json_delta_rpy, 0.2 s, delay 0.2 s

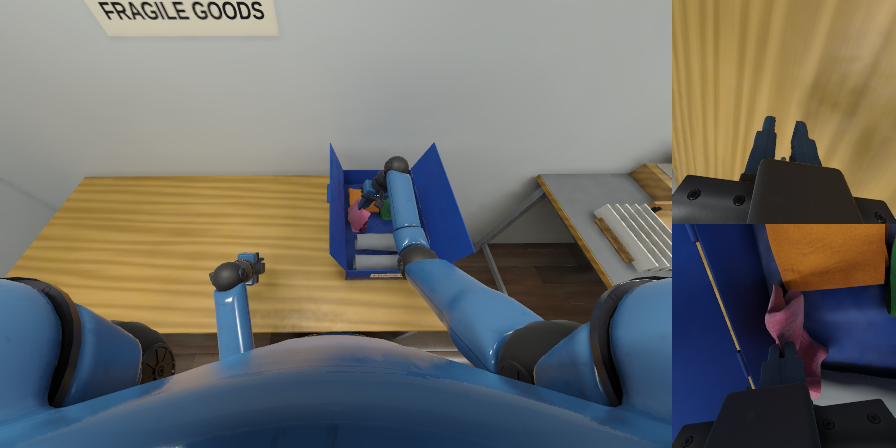R 630 -103 115, 0 41 -91, 0 -91 -41, 3. L 398 269 90, 50 0 -86, -86 0 -50, 20. Base. Head 0 58. Camera 99 0 830, 53 0 -85, 0 -100 0

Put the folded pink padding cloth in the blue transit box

{"right": {"position": {"x": -1.9, "y": -14.9, "z": -11.2}, "grip": 0.05}}
